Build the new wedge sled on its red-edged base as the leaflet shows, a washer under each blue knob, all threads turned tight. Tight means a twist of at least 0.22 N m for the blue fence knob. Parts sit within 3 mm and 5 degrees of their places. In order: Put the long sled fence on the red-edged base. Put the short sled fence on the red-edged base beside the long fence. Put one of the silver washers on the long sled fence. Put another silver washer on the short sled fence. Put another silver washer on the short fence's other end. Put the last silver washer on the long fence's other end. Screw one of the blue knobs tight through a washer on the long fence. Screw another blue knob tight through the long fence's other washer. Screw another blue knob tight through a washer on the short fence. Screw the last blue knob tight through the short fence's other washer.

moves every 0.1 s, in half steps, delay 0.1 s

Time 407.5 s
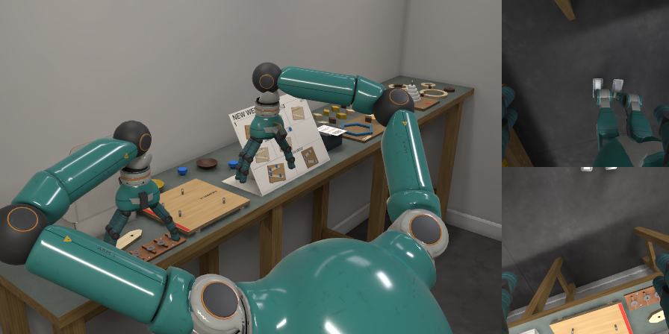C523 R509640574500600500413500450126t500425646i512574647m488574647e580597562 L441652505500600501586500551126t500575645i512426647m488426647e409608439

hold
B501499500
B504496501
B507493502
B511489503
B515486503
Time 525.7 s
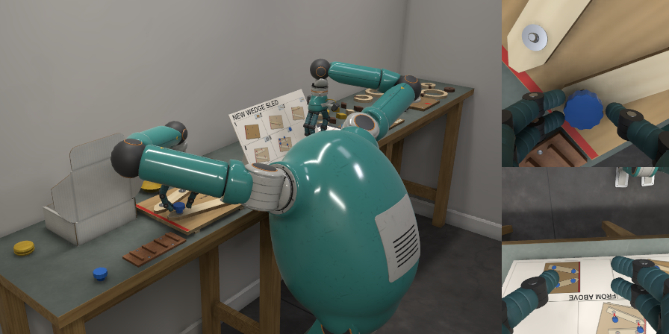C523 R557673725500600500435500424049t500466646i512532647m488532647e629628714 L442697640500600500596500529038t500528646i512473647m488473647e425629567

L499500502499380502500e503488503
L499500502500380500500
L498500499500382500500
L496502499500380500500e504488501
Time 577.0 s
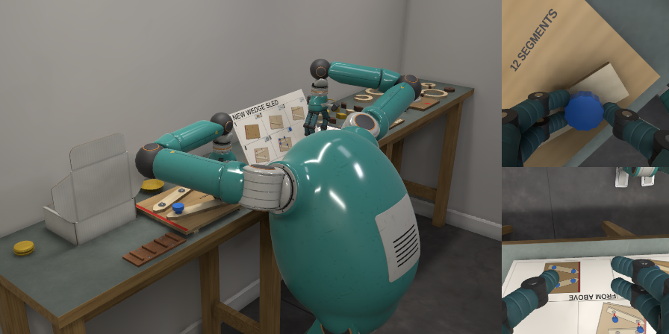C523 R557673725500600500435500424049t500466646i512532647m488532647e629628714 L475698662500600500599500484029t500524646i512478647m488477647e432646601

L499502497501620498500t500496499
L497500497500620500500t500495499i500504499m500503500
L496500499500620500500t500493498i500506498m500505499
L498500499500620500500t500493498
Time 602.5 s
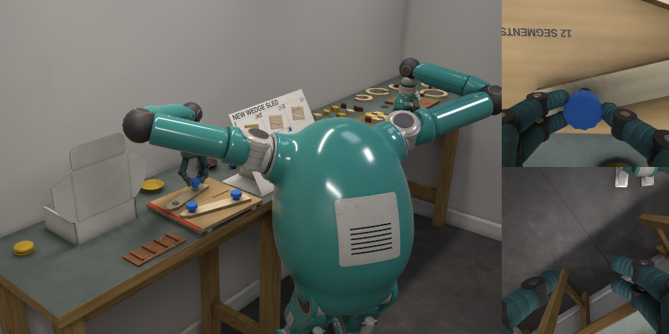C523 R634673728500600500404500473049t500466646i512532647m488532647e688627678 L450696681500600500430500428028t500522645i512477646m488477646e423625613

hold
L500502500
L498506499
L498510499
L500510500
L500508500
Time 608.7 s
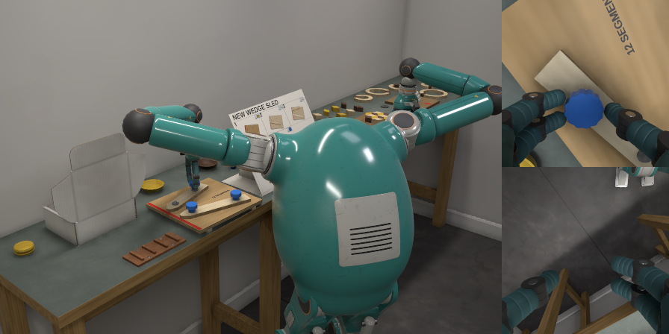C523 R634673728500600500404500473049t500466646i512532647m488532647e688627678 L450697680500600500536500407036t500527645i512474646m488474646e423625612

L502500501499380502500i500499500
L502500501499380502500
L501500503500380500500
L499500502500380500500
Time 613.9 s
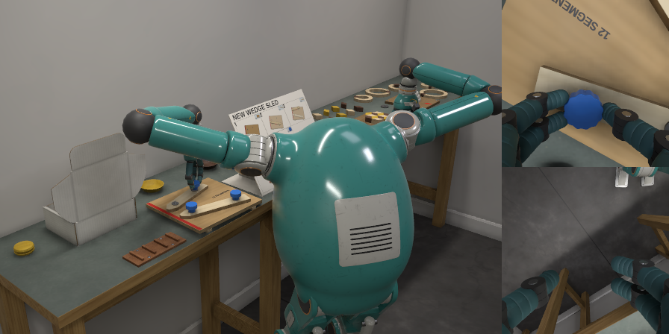C523 R634673728500600500404500473049t500466646i512532647m488532647e688627678 L449697680500600500478500402030t500523645i512476647m488477646e423625612

Lt500504500i500497500m500497500
Lt500503500
hold
L500500500500488500500t500501500
L500498500500446500500
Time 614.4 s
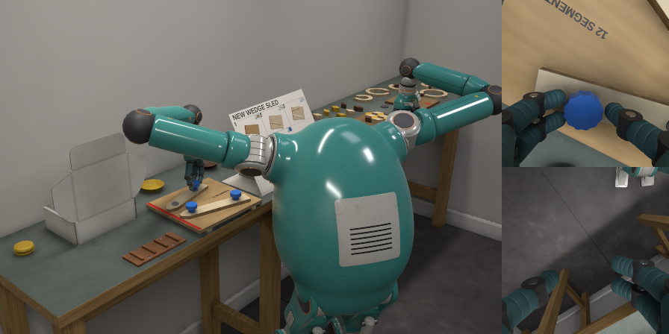C523 R634673728500600500404500473049t500466646i512532647m488532647e688627678 L450698680500600500477500403037t500527646i512473647m488474646e423625612

L500498500500404500500
L500500500500384500500
L500500500498380499500m500499500
L500500500497380501500
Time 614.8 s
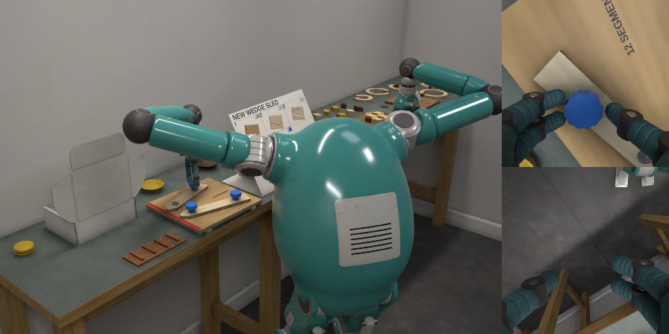C523 R634673728500600500404500473049t500466646i512532647m488532647e688627678 L450697680500600501536500407037t500528646i512473647m488474646e423625612

L502500501499380502500
L501500503500378500500
L501500503500380500500
L501500503499380502500
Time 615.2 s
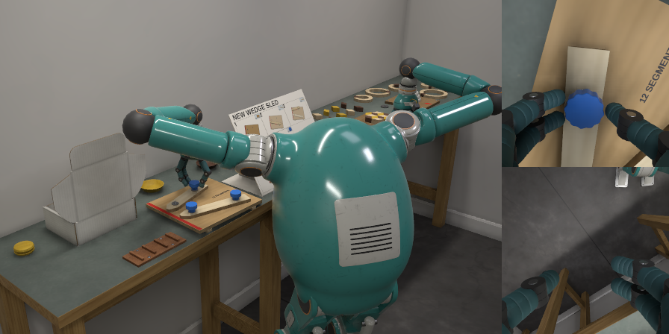C523 R634673728500600500404500473049t500466646i512532647m488532647e688627678 L450697680500600500595500469038t500528646i512473647m488473646e423625612

L499500502499380502500
L499500502500380500500
L499500502500380500500
L497500501500380500500
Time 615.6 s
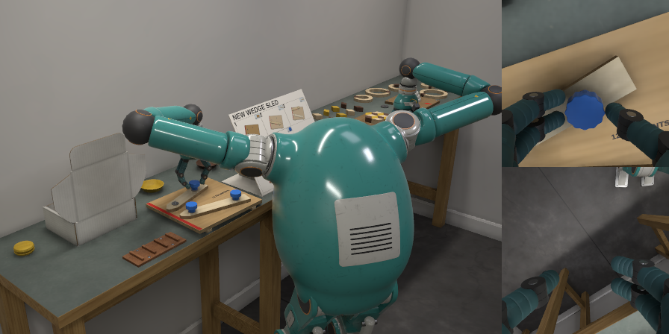C523 R634673728500600500404500473049t500466646i512532647m488532647e688627678 L450697681500600500584500555038t500528646i512473647m488473646e422626612

L497500501499380502500
L497500501499380502500
L498500499500382500500
L498500499500380500500
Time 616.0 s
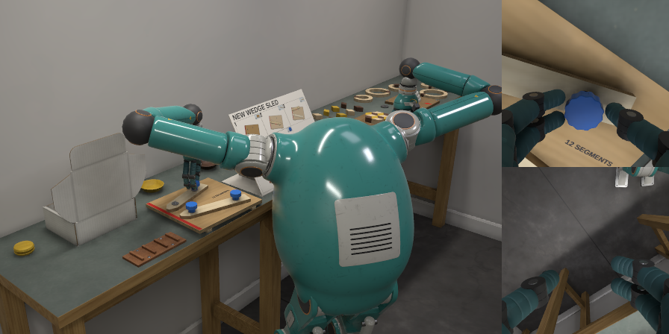C523 R634673728500600500404500473049t500466646i512532647m488532647e688627678 L449697681499600500510500600038t500528646i512473647m488473646e422626613

L498500499500378500500
L498500499498380499500
L498500499498380499500
L501500498499380502500
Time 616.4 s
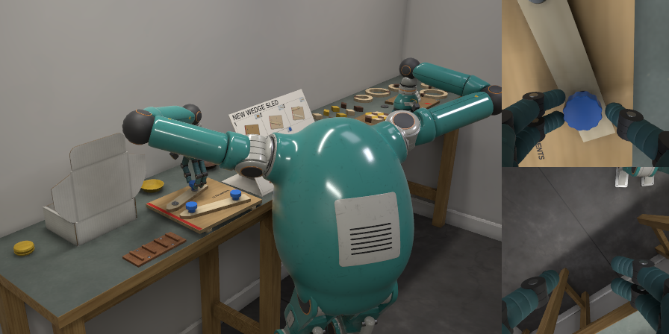C523 R634673728500600500404500473049t500466646i512532647m488532647e688627678 L449697681500600500429500570038t500528646i512473647m488473646e422626612

L501500498499380502500
L501500498500380500500
L501500498500380500500t500495500i500505500m500504500
L501500498498380499500
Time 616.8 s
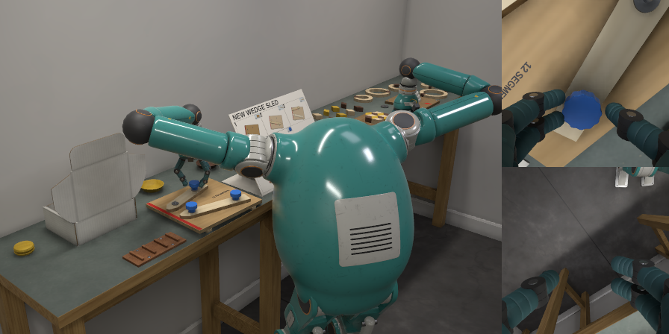C523 R634673728500600500404500473049t500466646i512532647m488532647e688627678 L449697681500600500401500489038t500528646i512473647m488473646e423625612

L501500498498390499500m500504500
L498500499499434502500t500498499i500502499m500501500
L498500499500490500500t500494498i500506498m500505499
L497500501500550500500t500490496i500509497m500508498
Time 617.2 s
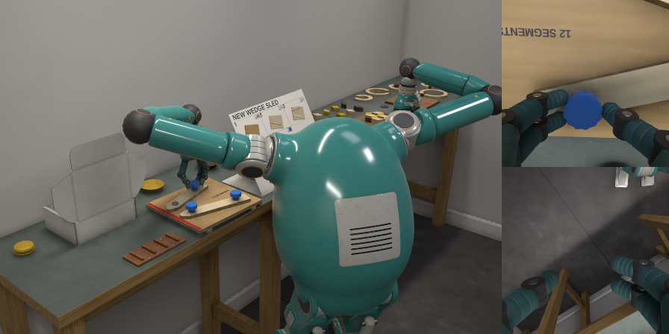C523 R634673728500600500404500473049t500466646i512532647m488532647e688627678 L449697680500600500433500426031t500524646i512476647m488475647e423625612

L497502501500596500500i500510497
L499502502500616500500t500492498i500509498
L499500502501620498500t500492498
L499500502501620498500
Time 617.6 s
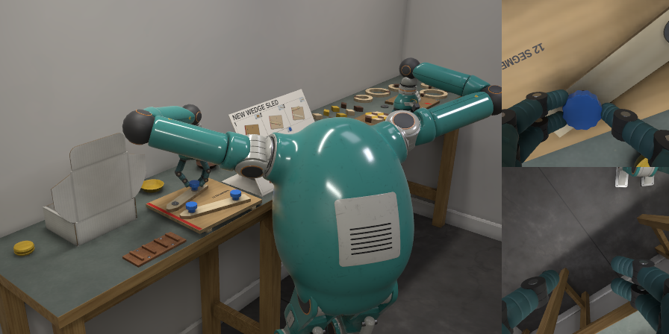C523 R634673728500600500404500473049t500466646i512532647m488532647e688627678 L449698680500600499403500475028t500522645i512476647m488476646e422626612

L499502502502620501500i500509497
L500502500502620501500
L500500500500620500500
L500502500500620500500t500493498i500507498m500506498
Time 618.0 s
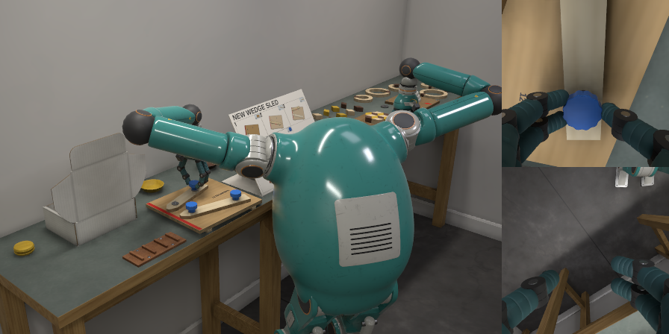C523 R634673728500600500404500473049t500466646i512532647m488532647e688627678 L449698681500600500419500559028t500522645i512477646m488476646e422626612

L500502500501620498500
L500500500500620500500
L501500498500620500500m500505499
L501502498500620500500
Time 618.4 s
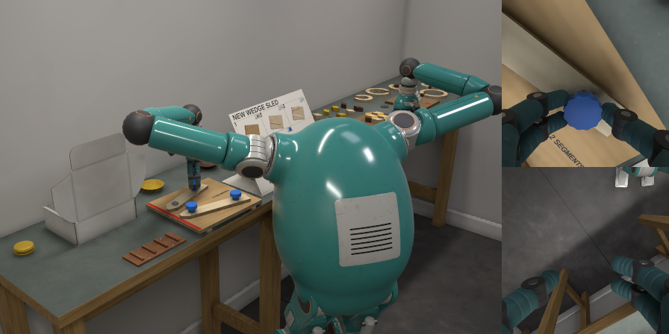C523 R634673728500600500404500473049t500466646i512532647m488532647e688627678 L449698681500600500495500600028t500522645i512477646m488477646e422626613

L501502498500620500500
L501500498500620500500
L499500497501618498500
L499502497501620498500
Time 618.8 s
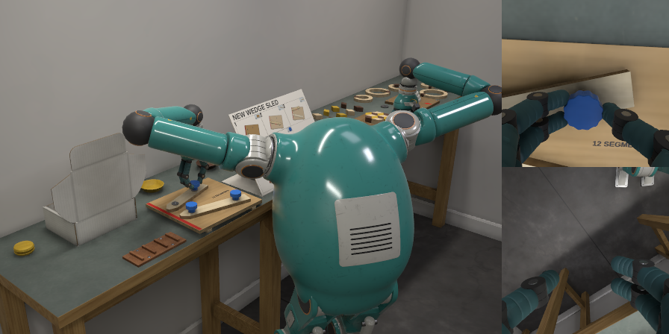C523 R634673728500600500404500473049t500466646i512532647m488532647e688627678 L450698681500600500575500566028t500523645i512477646m488477646e422627613

L499502497500620500500
L499500497500620500500
L499500497500620500500
L499502497500620500500
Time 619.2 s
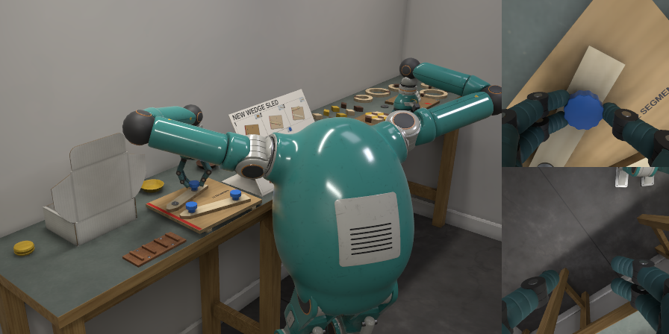C523 R634673728500600500404500473049t500466646i512532647m488532647e688627678 L450698681500600500599500484028t500523645i512477646m488477646e422626612

L497502497501620498500
L496500499501620498500
L496500499500620500500
L496502499500622500500
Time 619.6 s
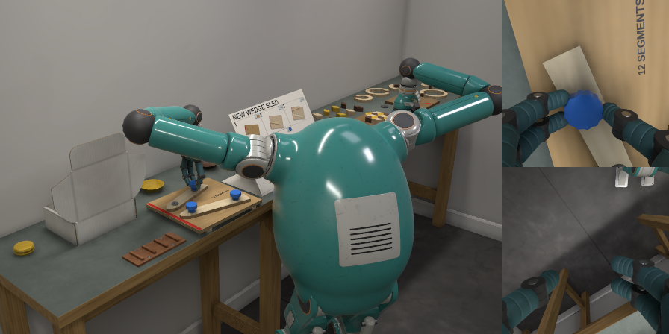C523 R634673728500600500404500473049t500466646i512532647m488532647e688627678 L450698680500600500550500413028t500523645i512477646m488477646e423625612

L498502499501610498500t500494498i500504499m500503499
L498500499501564498500t500499500i500501500m500501500
L498500499500522500500t500501500i500499500m500499500
Lt500503500i500498500m500498500
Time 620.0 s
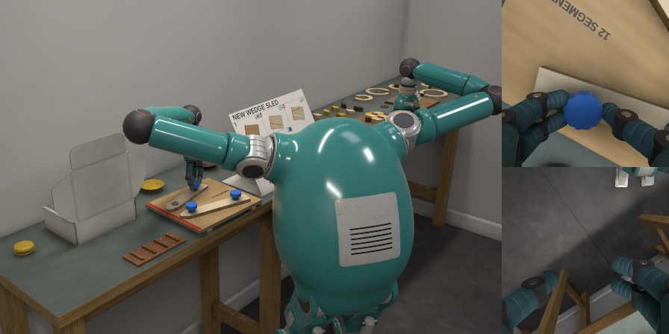C523 R634673728500600500404500473049t500466646i512532647m488532647e688627678 L449698680501600500479500402029t500523645i512476646m488476646e423625612

Lt500504500i500498500m500497500
Lt500503500m500498500
Lm500499500
L500500500500488500500
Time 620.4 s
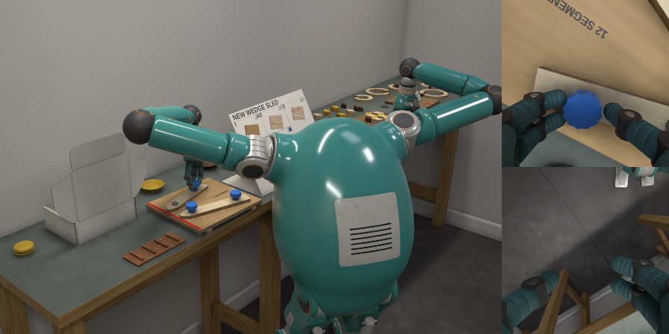C523 R634673728500600500404500473049t500466646i512532647m488532647e688627678 L449698680500600500478500402035t500526645i512474647m488474646e423625612

L502500501500446500500
L502500501500404500500
L502500501499384502500
L502500501499380502500t500501500
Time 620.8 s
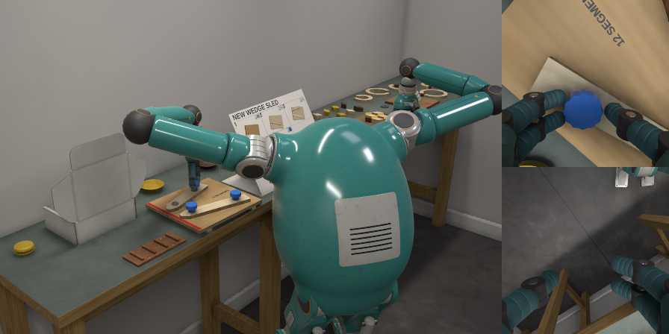C523 R634673728500600500404500473049t500466646i512532647m488532647e688627678 L449698680500600500515500401036t500527645i512474647m488474646e423625612

L502500501500380500500
L502500501500380500500
L499500502499380502500i500499500
L499500502499380502500
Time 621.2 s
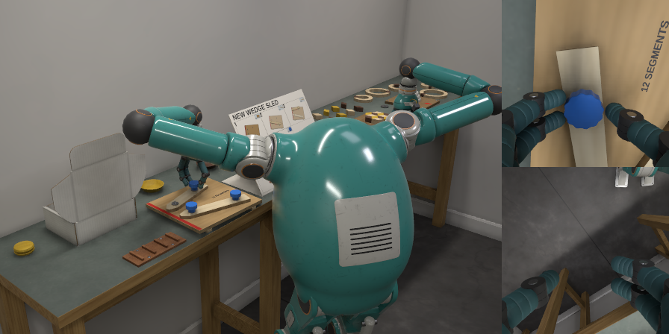C523 R634673728500600500404500473049t500466646i512532647m488532647e688627678 L450698680500600500587500450037t500528645i512474647m488474646e423625612

L499500502500380500500
L501500503500380500500
L499500502499380502500
L499500502499380502500
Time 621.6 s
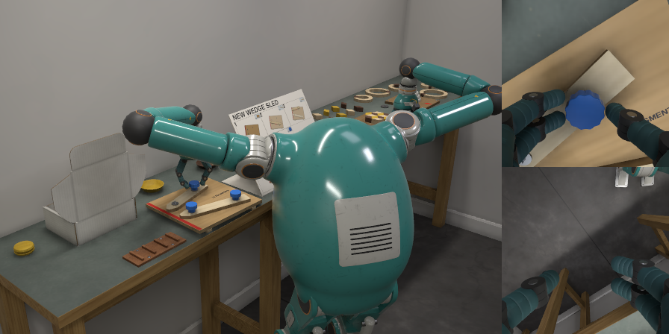C523 R634673728500600500404500473049t500466646i512532647m488532647e688627678 L450698681500600500593500536037t500528645i512473647m488474646e422626612

L497500501500382500500
L497500501500382500500
L497500501500380500500
L500500500500380500500
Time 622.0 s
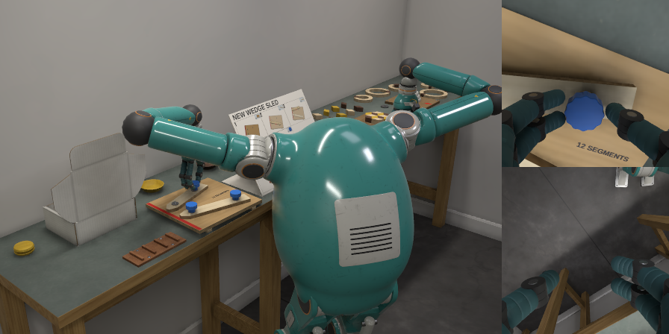C523 R634673728500600500404500473049t500466646i512532647m488532647e688627678 L449698681500600500531500595037t500528645i512473647m488474646e422627612

L498500499497380501500
L498500499497380501500
L498500499500382500500
L499500497500380500500
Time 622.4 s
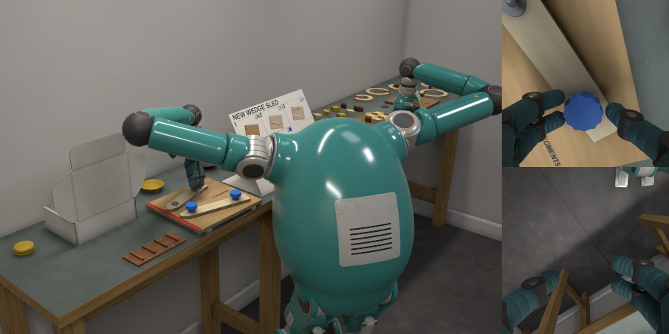C523 R634673728500600500404500473049t500466646i512532647m488532647e688627678 L449698681500600500445500584037t500528645i512473647m488474646e422627613

L499500497499380502500
L501500498499380502500
L501502498500380500500
L501500498500380500500t500495500i500505500m500505500
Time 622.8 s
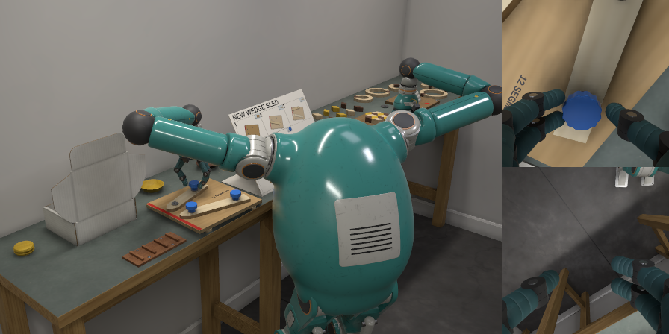C523 R634673728500600500404500473049t500466646i512532647m488532647e688627678 L449698681500600500400500510038t500528645i512473647m488473646e423626612

L501500498498380499500
L501500498500392500500t500498500i500502500m500501500
L498500499500434500500t500496499i500503499m500504499
L497500501500488500500t500491497i500508498m500508498
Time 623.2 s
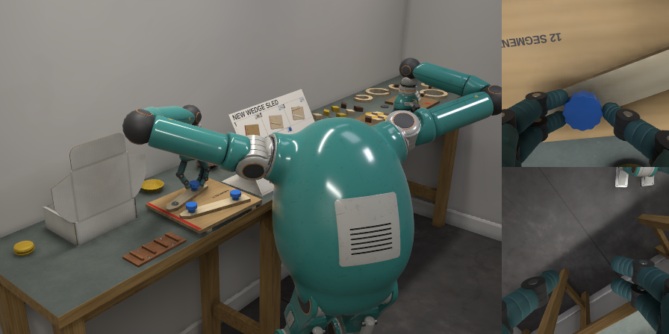C523 R634673728500600500404500473049t500466646i512532647m488532647e688627678 L449698680500600500428500431032t500524645i512476647m488475647e423625612

L497500501500552500500t500487495i500511496m500512496
L497500501500598500500
L497502503500616500500t500487496i500513497m500512497
L499500502500618500500t500489497i500510498m500510498
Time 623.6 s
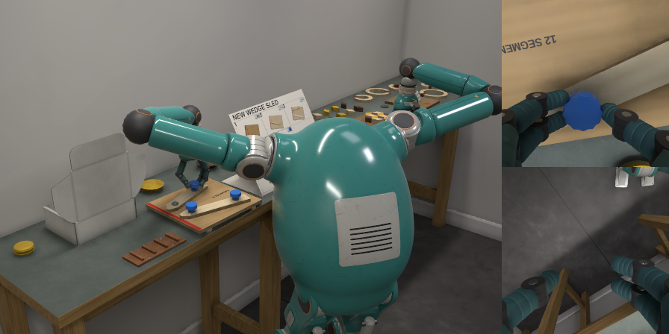C523 R634673728500600500404500473049t500466646i512532647m488532647e688627678 L449698680500600500411500454029t500522644i512477646m488477646e423625612

L499500502501620498500t500490497m500509498
L499502502501622498500t500491498i500509498
L499502502503620499500t500492498i500508498m500508498
L501502503502620501500m500507498
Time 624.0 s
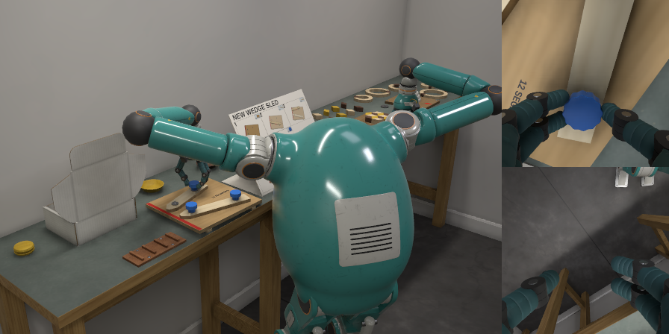C523 R634673728500600500404500473049t500466646i512532647m488532647e688627678 L449698681500600500408501539029t500523645i512477647m488477646e422626612

L502502501500620500500m500508498
L502502501500620500500t500491497
L502502501500620500500
L503502499500622500500
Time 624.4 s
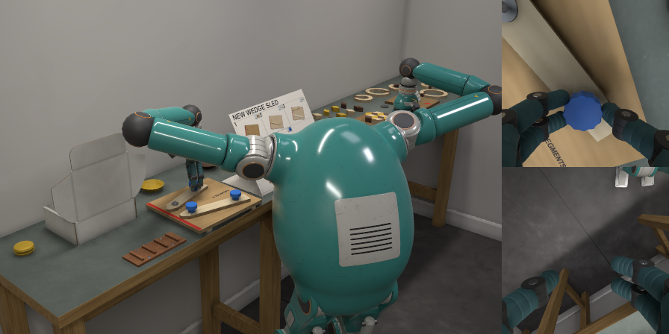C523 R634673728500600500404500473049t500466646i512532647m488532647e688627678 L449698681500600500472500596029t500523645i512477647m488477646e422627613

L501502498501620498500
L501502498501618498500
L501502498500618500500
L501502498500620500500
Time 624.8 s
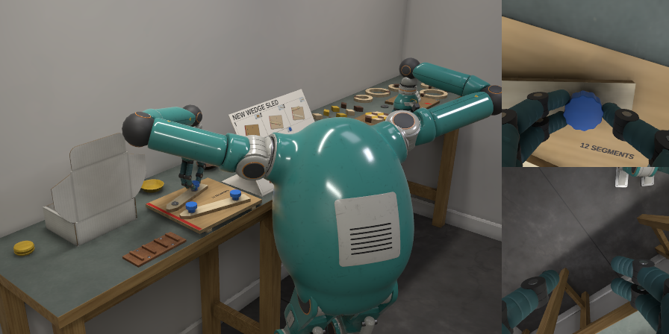C523 R634673728500600500404500473049t500466646i512532647m488532647e688627678 L450698681500600500557500582029t500523645i512477646m488477646e422627613

L501502498501620498500
L501502498501622498500
L499502497500620500500
L499502497500618500500
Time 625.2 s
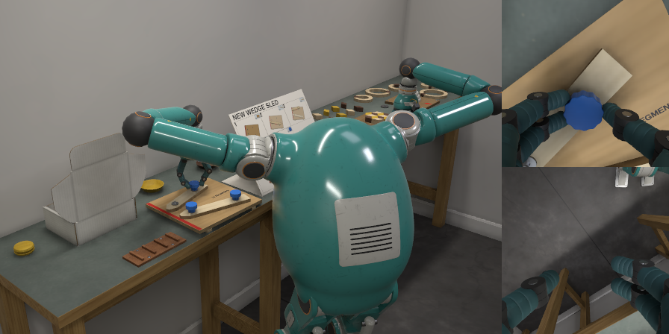C523 R634673728500600500404500473049t500466646i512532647m488532647e688627678 L450698681500600500600500506029t500523645i512477646m488477646e422627612

L499502497500620500500
L497502497501620498500
L497502497501620498500
L496502499500620500500
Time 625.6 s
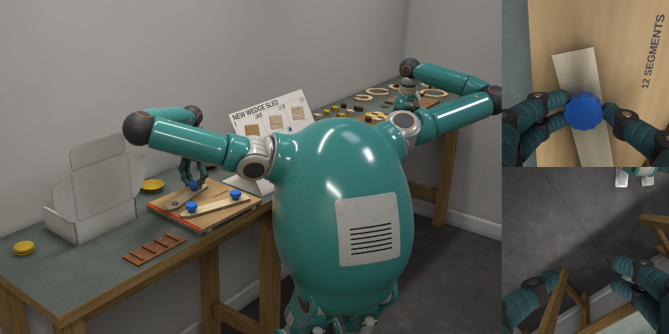C523 R634673728500600500404500473049t500466646i512532647m488532647e688627678 L450698680500600500568500426029t500523645i512477646m488477646e422626612

L496502499500620500500
L496502499501608498500t500493498i500505499m500505499
L496500499500566500500t500498500i500502500m500502500
Lt500501500i500499500m500499500
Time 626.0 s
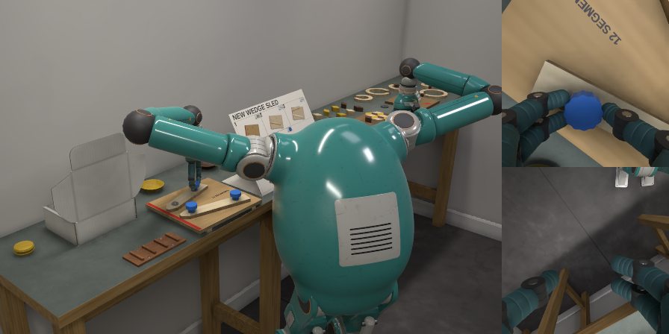C523 R634673728500600500404500473049t500466646i512532647m488532647e688627678 L449698680500600500488500401029t500523645i512477647m488477646e423625612

L498502499500502500500t500503500i500498500m500498500
Lt500503500i500498500m500497500
hold
hold
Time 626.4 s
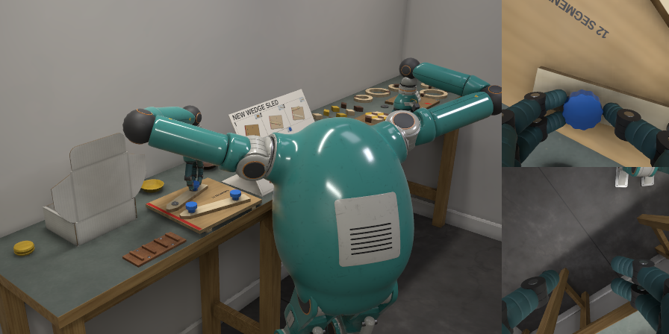C523 R634673728500600500404500473049t500466646i512532647m488532647e688627678 L449698680500600500479500402034t500526645i512474647m488475647e423625611

L502498501500450500500
L502496501500400500500
L502496501500382500500i500499500
L502498501498382499500t500501500
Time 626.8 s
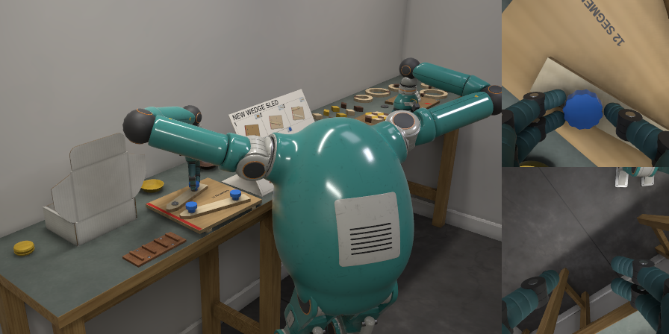C523 R634673728500600500404500473049t500466646i512532647m488532647e688627678 L449698680500600500515500401036t500526645i512474647m488473647e423625611

L502500501498380499500
L501500503499380502500t500501500
L501500503499382502500t500501500
L501500503500382500500
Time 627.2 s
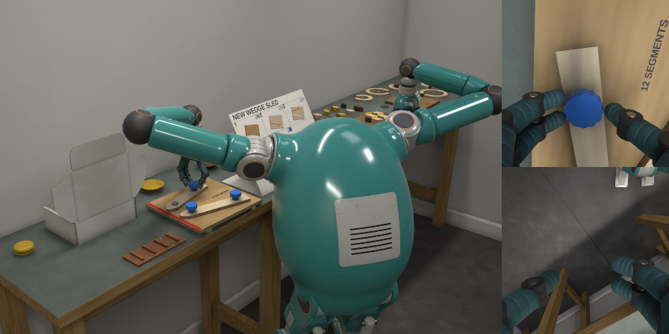C523 R634673728500600500404500473049t500466646i512532647m488532647e688627678 L450698680500600500586500449037t500527645i512473647m488473647e423626612

L499500502500380500500
L499500502499380502500
L499500502499382502500
L499500502500380500500
